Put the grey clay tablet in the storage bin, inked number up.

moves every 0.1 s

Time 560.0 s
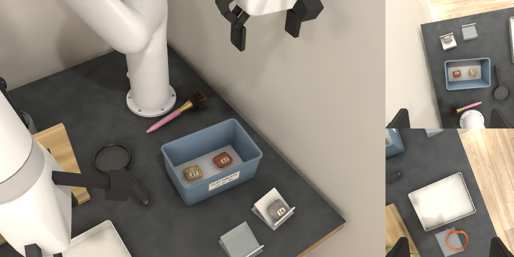C549 R460622310512599504519502402089e352546341 L528600386503599487408497461089e434555444

hold
L500501498
L501506490499500499500e500500495
L503514477498500499500e500499487
L505526464496500498500e500499479
L507538454495499497500e501500473
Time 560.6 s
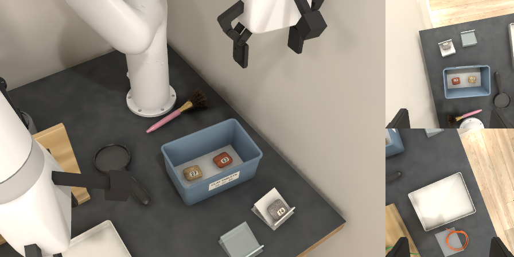C549 R460622310512599504519502402089e352546341 L529605378504599485408498461089e434555439

L509549449494497497500e502500467
L511559451493495497500e504501464
L512568458493492497500e506502462
L513572471493489497500e508504464
L513570484494487497500e509504467
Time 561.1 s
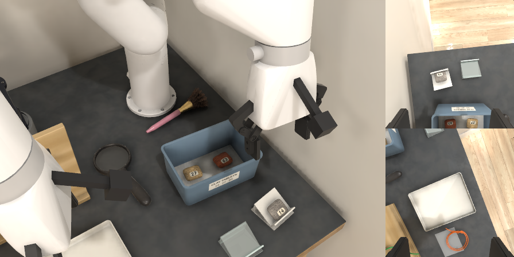C549 R460622310512599504519502402089e352546341 L535635356509597477412497452089e438555422

L512565497496486496500e509504472
L509556505497487496500e509504477
L506545511498488496500e508503482
L505532512499490497500e506502488
L502518508e503501494
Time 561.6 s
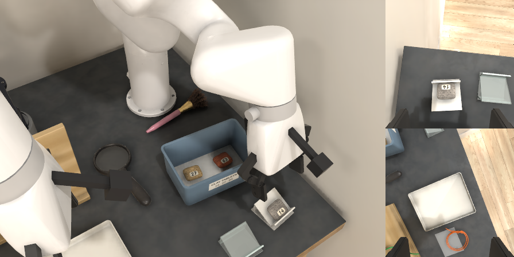C549 R460622310512599504519502402089e352546341 L539660358518595476424498436089e443556411

hold
L500501500500499499500
hold
L500500500
L501500500500500500467
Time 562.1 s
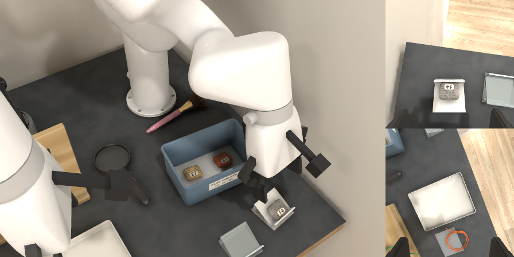C549 R460622310512599504519502402089e352546341 L539662359520595476425499434089e443556410

L502505498504501503500
L503512496509501508500
L504518494514500511500
L504520496515499513500
L503521496516500513500
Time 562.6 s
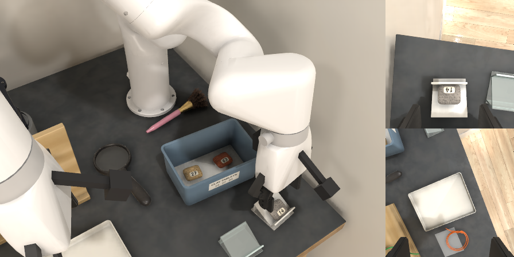C549 R460622310512599504519502402089e352546341 L540668357507599492425500434063e451559399

L503521498516500513500
L501519498512501510500
L501514501
L500509501
L499506499500500500500
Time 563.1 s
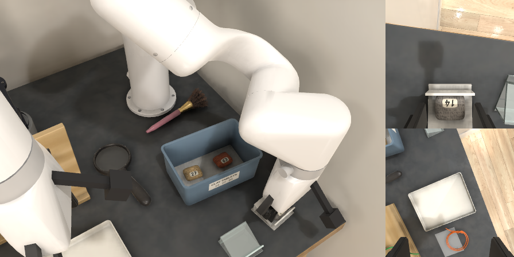C549 R460622310512599504519502402089e352546341 L541676356493599508425500434056e459565388

L500503500
hold
hold
L500500500500500500476
hold
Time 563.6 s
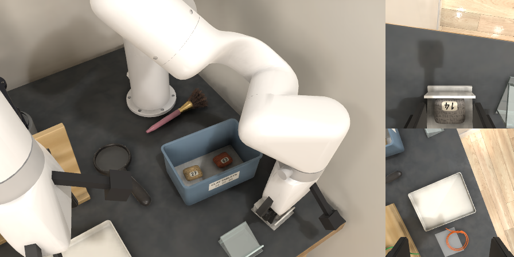C549 R460622310512599504519502402089e352546341 L541677356493599508425500434055e459566388

hold
hold
hold
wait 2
L500500500500500500493
L500499500500500500504
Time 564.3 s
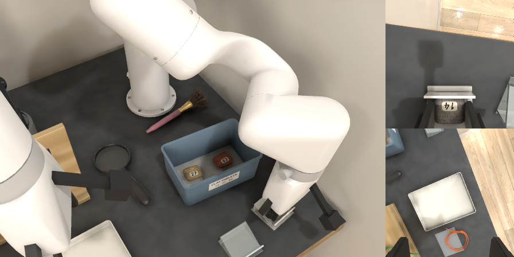C549 R460622310512599504519502402089e352546341 L541677356493599508425500434037e459566387

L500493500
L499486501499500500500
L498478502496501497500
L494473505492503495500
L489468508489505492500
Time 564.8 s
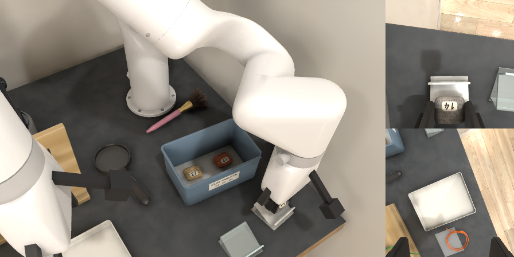C549 R460622310512599504519502402089e352546341 L540669357497600503424499435036e456561395

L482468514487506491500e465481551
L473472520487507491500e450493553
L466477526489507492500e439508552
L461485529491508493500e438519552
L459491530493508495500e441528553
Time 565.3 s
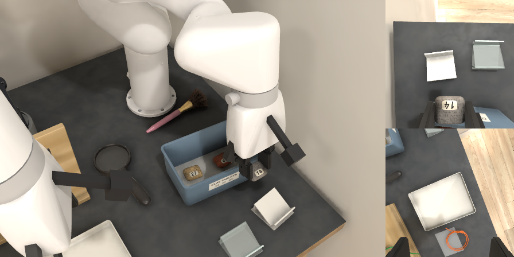C549 R460622310512599504519502402089e352546341 L527657367511598482417500445036e431560420

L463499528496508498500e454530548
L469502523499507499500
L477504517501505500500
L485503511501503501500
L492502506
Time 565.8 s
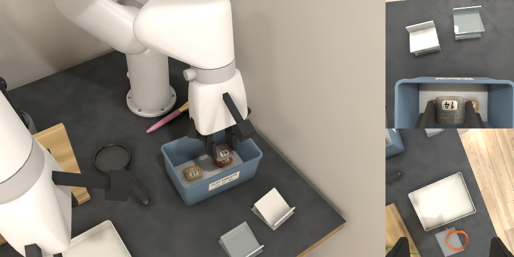C549 R460622310512599504519502402089e352546341 L513657378512597478412500453036e415571439

L497501502
hold
hold
hold
Le506493508
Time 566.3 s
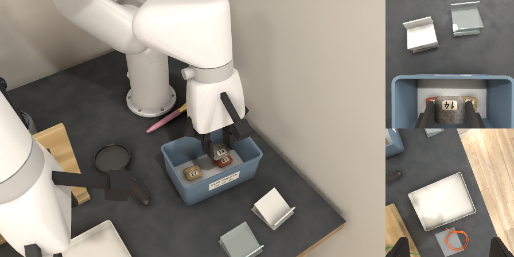C549 R460622310512599504519502402089e352546341 L512657378511597479411500454036e415572440

Le519480520
Le531470531
Le537467535
Le556455550
L500508500499500499500e549466537
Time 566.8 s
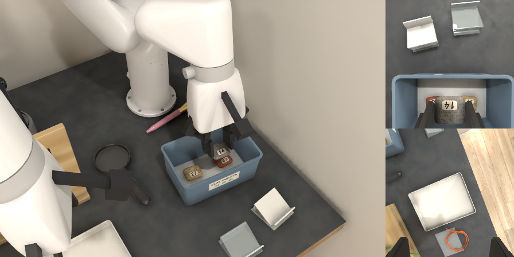C549 R460622310512599504519502402089e352546341 L512657378510597478411499454036e427561451

L499514498497500497500e527484514
L499522500
L500525499
L501527499
L501528499
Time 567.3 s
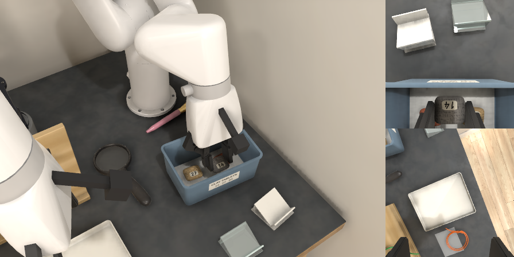C549 R460622310512599504519502402089e352546341 L512669378512596476411500454036e442551449

L501525499499500499500
L501522498
L501518497
L501514497
L501510499
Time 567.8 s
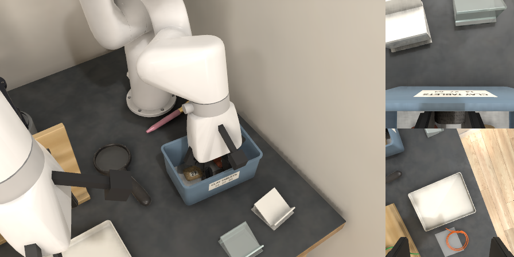C549 R460622310512599504519502402089e352546341 L512678377513596475411500454036e463545437

L500506500
L500503500
hold
L500501500
hold
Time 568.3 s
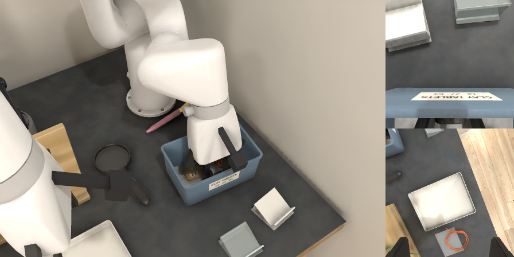C549 R460622310512599504519502402089e352546341 L513679377513596475411500454036e467544435

hold
L500500501500500500510
hold
hold
hold
hold
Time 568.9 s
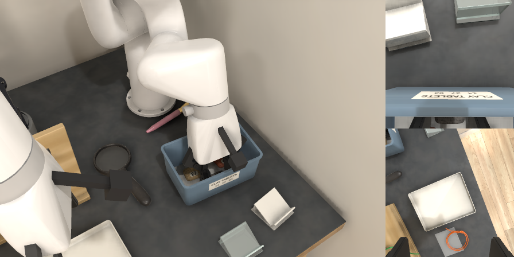C549 R460622310512599504519502402089e352546341 L513679377513596475411500454047e467544435

hold
L500498499
L500492499
L499484499
L499472501
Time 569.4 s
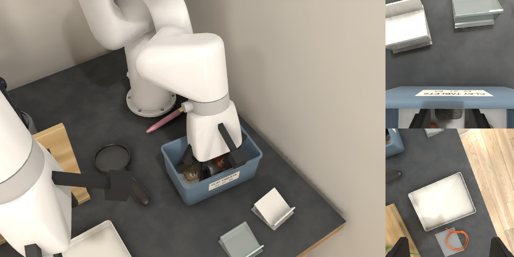C549 R460622310512599504519502402089e352546341 L512675376513596475411500454047e461545439

L499463503
L501454502
L504453496499501500523
L512455482496501498500e473517507
L518463471493500497500
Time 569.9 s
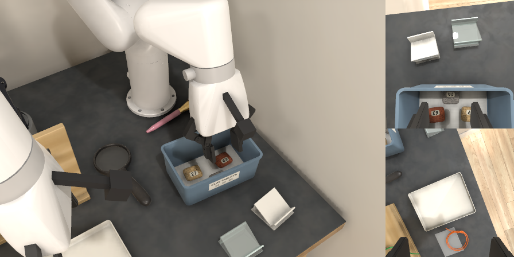C549 R460622310512599504519502402089e352546341 L515654373515595472411501454054e433557454

L519474469493500497500
L516484476494500498500
L509493486
L504497494
hold
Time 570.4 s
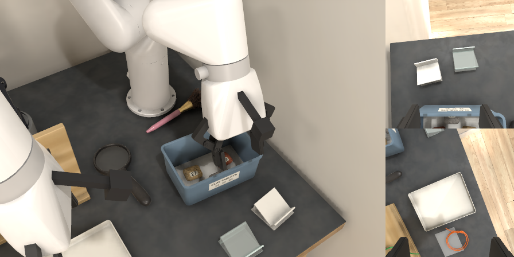C549 R460622310512599504519502402089e352546341 L520648365518592466411500454070e438553450

hold
hold
hold
hold
hold
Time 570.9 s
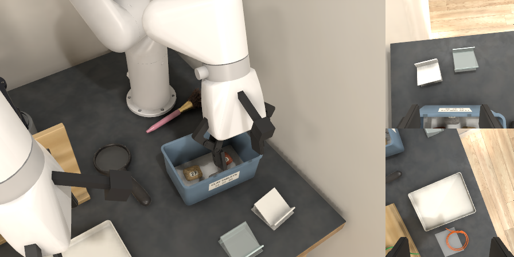C549 R460622310512599504519502402089e352546341 L520648365518592465411500454070e438553450

hold
hold
hold
hold
hold
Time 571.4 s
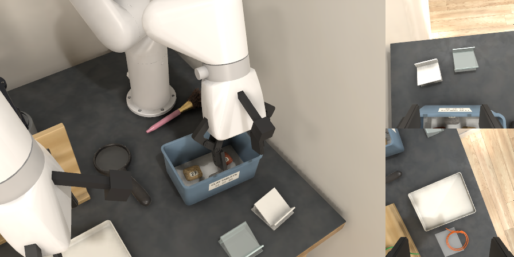C549 R460622310512599504519502402089e352546341 L520648365518592465411500454070e438553450

done
